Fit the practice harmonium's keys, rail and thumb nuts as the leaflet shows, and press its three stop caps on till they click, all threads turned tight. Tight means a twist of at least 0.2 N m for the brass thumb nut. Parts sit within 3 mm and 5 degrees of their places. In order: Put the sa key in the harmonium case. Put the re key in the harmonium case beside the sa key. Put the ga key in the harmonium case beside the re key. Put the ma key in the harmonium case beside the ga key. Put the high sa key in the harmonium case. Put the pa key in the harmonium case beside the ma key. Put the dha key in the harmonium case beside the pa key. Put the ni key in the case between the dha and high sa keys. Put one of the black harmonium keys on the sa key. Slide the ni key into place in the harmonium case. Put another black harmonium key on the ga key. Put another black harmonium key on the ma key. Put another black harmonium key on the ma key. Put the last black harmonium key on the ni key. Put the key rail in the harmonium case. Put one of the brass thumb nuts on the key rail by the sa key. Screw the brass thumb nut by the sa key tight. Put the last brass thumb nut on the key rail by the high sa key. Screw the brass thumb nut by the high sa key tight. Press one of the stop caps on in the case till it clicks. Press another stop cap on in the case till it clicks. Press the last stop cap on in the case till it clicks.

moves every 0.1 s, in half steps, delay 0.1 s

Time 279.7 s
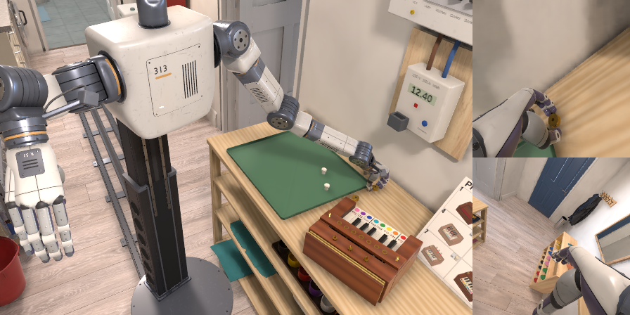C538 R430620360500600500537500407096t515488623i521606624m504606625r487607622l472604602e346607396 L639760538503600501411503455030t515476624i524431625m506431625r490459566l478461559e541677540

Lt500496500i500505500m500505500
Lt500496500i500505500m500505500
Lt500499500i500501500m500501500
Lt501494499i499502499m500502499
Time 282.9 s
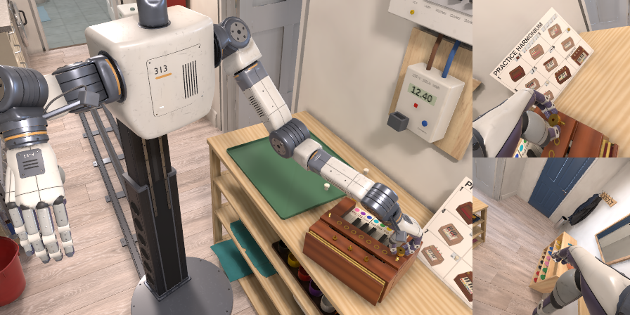C538 R430620360500600500537500407096t515488623i521606624m504606625r487607622l472604602e346607396 L619725430500600501401500487020t515471624i524437625m506437625r490458556l478458551e541671493

hold
hold
hold
hold
hold
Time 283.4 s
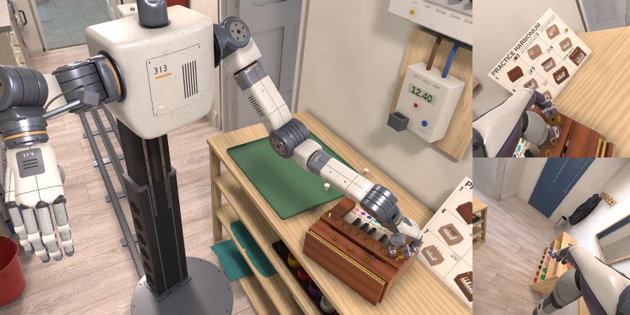C538 R430620360500600500537500407096t515488623i521606624m504606625r487607622l472604602e346607396 L618725430500600500401500488020t515471624i524437625m506437625r490458556l478458551e541670492

L499498498
L499500498
L500504500
L500510500
L500512500
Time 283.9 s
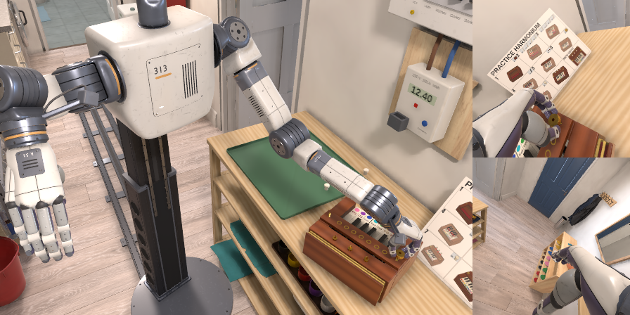C538 R430620360500600500537500407096t515488623i521606624m504606625r487607622l472604602e346607396 L618726430500600500401500488020t515471624i524437625m506437625r490458556l478458551e541670492

L500512500
L500510500
L500510500
L500512500
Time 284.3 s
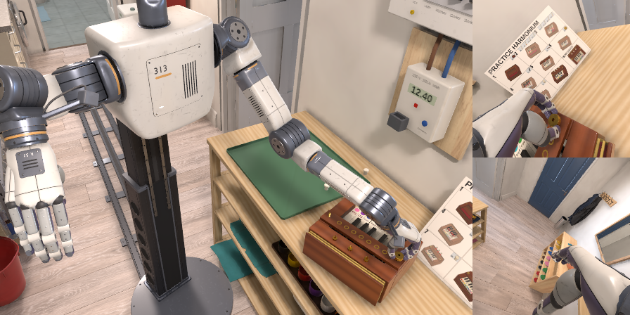C538 R430620360500600500537500407096t515488623i521606624m504606625r487607622l472604602e346607396 L618728429500600500401500488020t515471624i524437625m506437625r490458556l478458551e541670491

L500510500
L500500500t502487497i499507498m500505499r499499499
Lt503486496
hold
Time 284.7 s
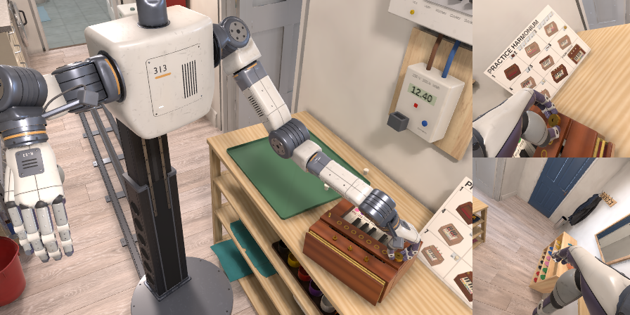C538 R430620360500600500537500407096t515488623i521606624m504606625r487607622l472604602e346607396 L618729430500600500401500488020t515472624i524437625m506437625r490457556l478458551e541670491

Lm500506498
Li498507498
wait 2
Lt501493499i500503499m500503499
Lt500501500i501500500m500499500
Lt500502500i500498500m500498500
Lt500504500i500496500m500496500
Li500496500m500496500
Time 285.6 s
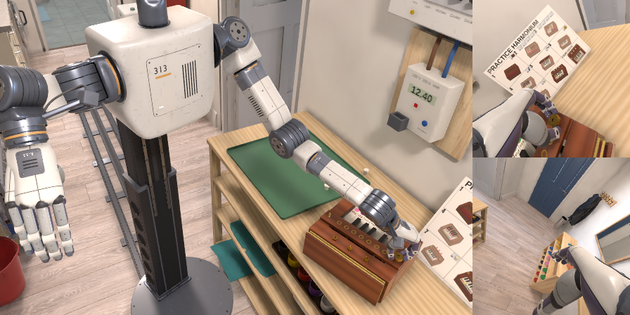C538 R430620360500600500537500407096t515488623i521606624m504606625r487607622l472604602e346607396 L618729430500600500401500488023t515474625i525436626m506436625r490457556l478458551e541670491

Li500496500m500496500r500500501
Lr500501502l500500503
Lt500499500r500502506l500501504
L493500498t500499500r500501504
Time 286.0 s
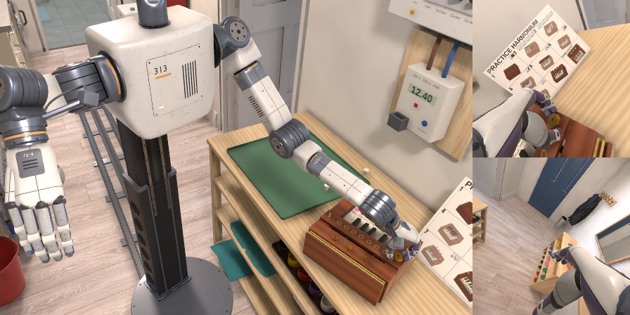C538 R430620360500600500537500407096t515488623i521606624m504606625r487607622l472604602e346607396 L618729430500600500401500488030t515476625i524431625m507431625r490457557l478458552e541670491

L479500495r501503504l501502505
L478500481r501502504l501502503
L488500457l501501503
L511502462m500505499r500500502
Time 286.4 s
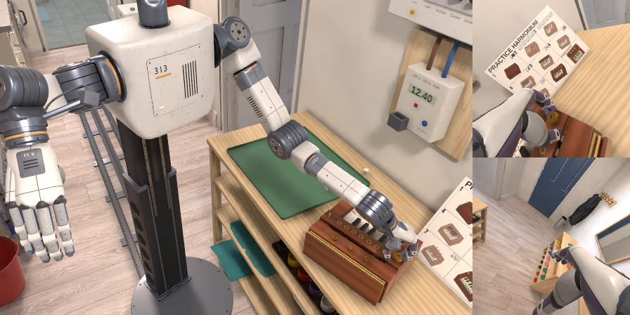C538 R430620360500600500537500407096t515488623i521606624m504606625r487607622l472604602e346607396 L616729429500600501401500488033t515475625i525429626m506427626r490461563l478461558e539671491

L541500489i499501500m500508498
L546500525r499499501
L523498538m500501500l500500501
L501502542m500499500r500499501
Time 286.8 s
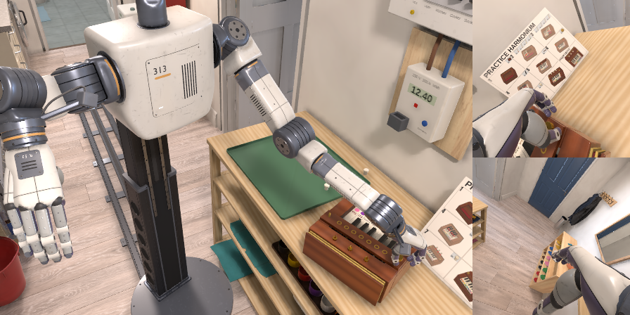C538 R430621359500600500537500407096t515488623i521606624m504606625r487607622l472604602e346607396 L622729426500600501401500488029t515476625i524431626m506432625r490460565l479461559e544665486

L500502545
L482502543t491496499m500499500
L455502534t490491498e471544554
L452504503t495493499e484526532
